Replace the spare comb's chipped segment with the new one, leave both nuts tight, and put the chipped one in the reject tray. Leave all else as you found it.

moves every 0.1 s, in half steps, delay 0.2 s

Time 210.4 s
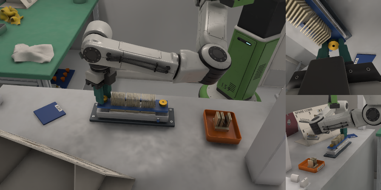C539 R470629402500600500446500416027e551584395

R500500500500574500500
R500500500500602500500e505480493
R500500500500610500500
R500500500500612500500e503478495
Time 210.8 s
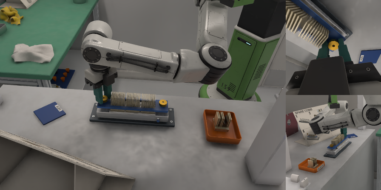C539 R470629402500600500415500447027e552582394

R500500500500612500500
R500500500500612500500
R500500500500612500500e499482496
R500500500500612500500
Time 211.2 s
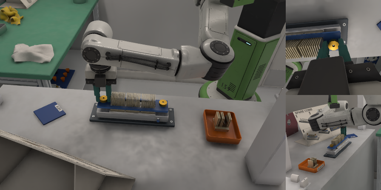C539 R470629402500600500401500515027e552579394

R500500500500612500500
R499500498500612500500e505482496
R500500500500612500500
R500500500500612500500
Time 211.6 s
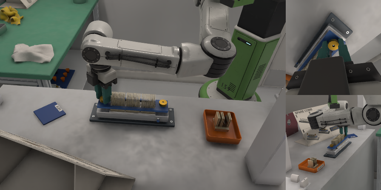C539 R470629402500600500451500587027e552575393

R500500500500612500500e500484497
R500498500500610500500
R500498500500610500500
R500498500500612500500e499488498
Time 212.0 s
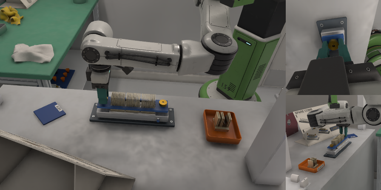C539 R470629402500600500520500598027e552572392

R500498500500612500500
R500498500500612500500
R500498500500612500500e499486498
R500498500500612500500
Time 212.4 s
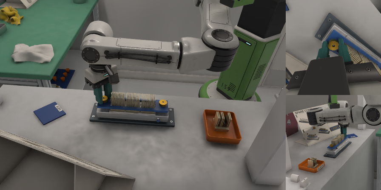C539 R470629402500600500584500554027e552570392

R500498500500612500500e500500500
R500498500500612500500
R500498500500612500500
R500498500500612500500
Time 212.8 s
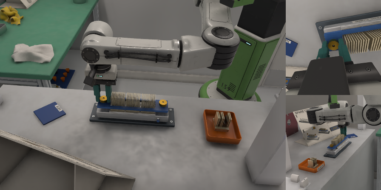C539 R470629402500600500597500477027e552570392

R500498500500610500500
R500498500500580500500
R500498500500538500500
hold
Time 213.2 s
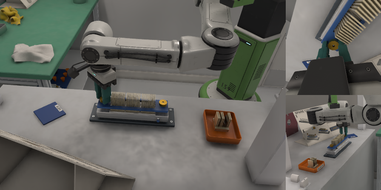C539 R470629402500600500553500415027e552569392

hold
R500498500500500500510
R500498500500500500506
hold
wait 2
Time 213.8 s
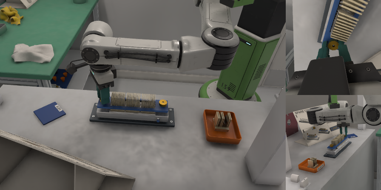C539 R470629402500600500545500411027e552569392

hold
hold
R501486502
R501468502e500498500
R500460500e500498500
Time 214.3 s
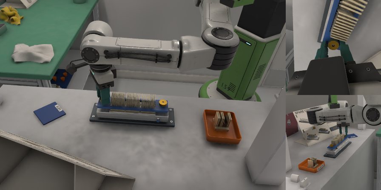C539 R470629402500600500545500411033e552569392

R500466500500498500500e500500500
R500478500500464500500e496506501
R500490500500418500500e500500500
R500498500500390500500e500500500
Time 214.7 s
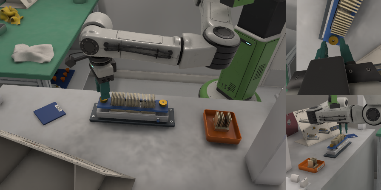C539 R470621402500600500548500412033e552569392

R500500500500380500500
R500502500500378500500e498508501
R500500500500380500500
R501498502500380500500
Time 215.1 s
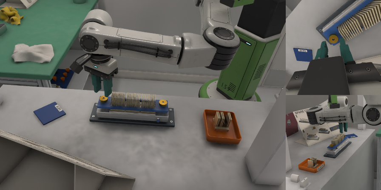C539 R470621402500600500596501472033e552570392

R501500502500380500500e498510501
R500500500500378500500
R500498500500378500500
R500498500500380500500e497514503
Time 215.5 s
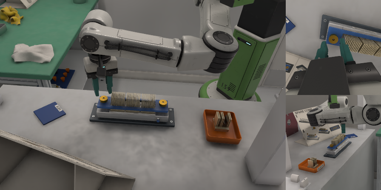C539 R470621402500600500577501564033e552572392

R500498500500380500500
R500500500500380500500e495516504
R501502502500378500500e500514503
R500500500500378500500
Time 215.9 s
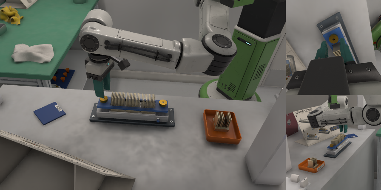C539 R470621402500600500511500599033e551576393

R500500500501380502500
R500498500501380502500e494518505
R500498500500378500500
R501500502500378500500e494516505
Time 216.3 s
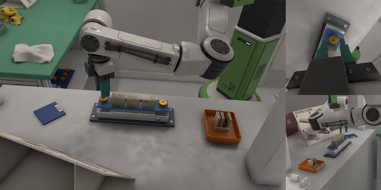C539 R470621402499600500431500573033e551580394

R501500502500380500500
R500498500500382500500e498514504
R498500501501384502500e497508503
R500500500500384500500e499494498
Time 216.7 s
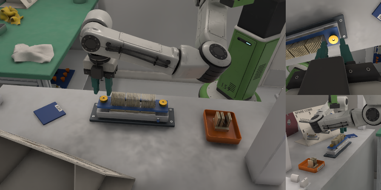C539 R470621402500600500400500494033e550583395

R500500500500384500500e503492497
R500508500500410500500e503492497
R500526500500454500500e509496498
R501536502e509498498
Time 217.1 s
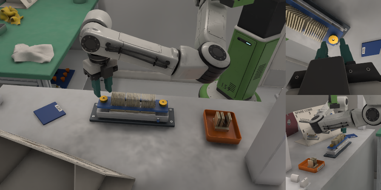C539 R470621402500600500437500423033e550582395

R501534502
R500524500
R500512500
hold
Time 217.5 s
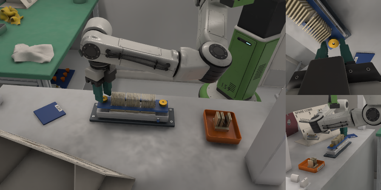C539 R470628402500600500446500416033e551583395

hold
R500498500500500500467
hold
hold
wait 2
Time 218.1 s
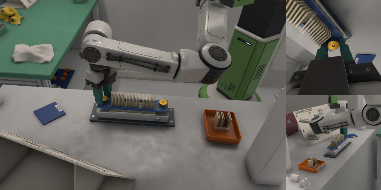C539 R470629402500600500446500416029e551584395

hold
R500500500500508500500
R500500500500546500500
R500500500500588500500e506484495
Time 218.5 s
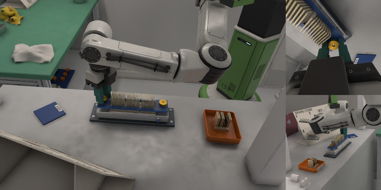C539 R470629402500600500441500419027e551584395

R500500500500612500500
R500500500500616500500e505476493
R500500500500616500500
R500500500500618500500
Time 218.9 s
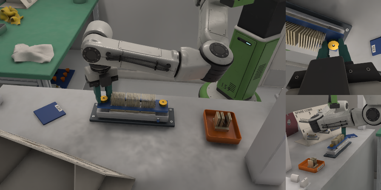C539 R470629402500600500403500474027e552580394

R500500500500618500500e502482496
R500500500500618500500
R500500500500616500500
R500500500500608500500e500484497
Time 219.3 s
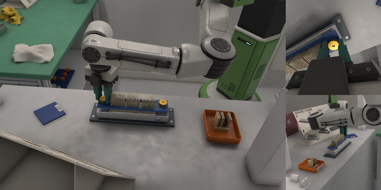C539 R470629402500600500422500563025e552576393

R500500500500570500500
hold
R500498500498508501500
hold
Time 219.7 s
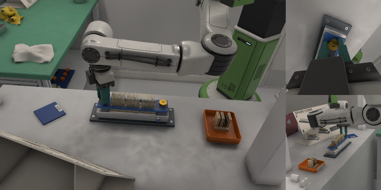C539 R470629402500600500453500588025e552574393

hold
R500498500500502500511
hold
hold
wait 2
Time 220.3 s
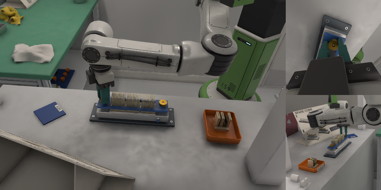C539 R470629402500600500454500589025e552574393

R500500500
R500492500
R500478500
R501460502500498500500
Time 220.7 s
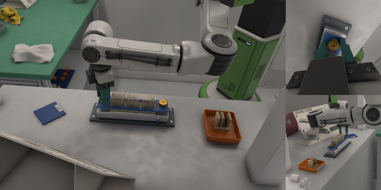C539 R470628402500600500454500589036e552574393

R504446502500496500500
R514444498500482500500
R531454497500462500500
R550466497500438500500
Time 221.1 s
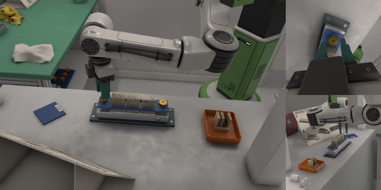C539 R471620402499600500452500588036e553570392

R567478499502418499500
R576484496502406499500
R578488497500402500500e577498501
R578492497500400500500e576496504
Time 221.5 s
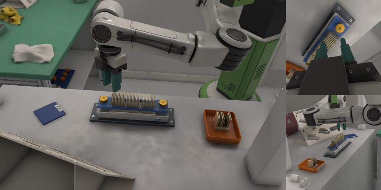C539 R482613402499600500417500555036e565571391

R578494497502400499500e575504508
R578496497502400499500e576512512
R578496497500400500500e578500515
R578500497500402500500e581496518
